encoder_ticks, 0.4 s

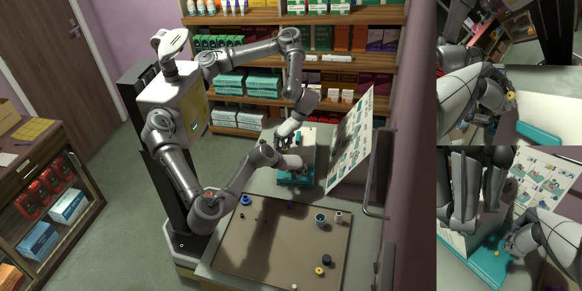R joints 57 52 -80 127 22 -55 88, 550 -33 62, -2 30 -95, 93 36 10, 5, tips 17 40 134, 25 61 135, 7 61 135, -11 44 72. L joints 85 49 -81 112 125 -60 -63, 492 36 127, 0 0 -100, 66 75 0, 18, tips 16 -36 133, 25 -69 135, 6 -71 135, -11 -43 68. Torso joints 663. Base. Camera 832 -1060 1168, -39 65 -65, 91 37 -18
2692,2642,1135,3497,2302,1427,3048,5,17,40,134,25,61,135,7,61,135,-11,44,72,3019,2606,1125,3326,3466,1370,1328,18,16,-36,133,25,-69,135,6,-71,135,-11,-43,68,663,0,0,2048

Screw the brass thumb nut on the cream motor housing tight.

2682,2636,1129,3484,2303,1436,3047,13,16,40,134,25,61,136,8,75,142,-11,44,72,3034,2442,1161,3182,3494,986,861,3,16,-45,130,25,-67,134,6,-66,134,-11,-45,63,664,0,0,2048
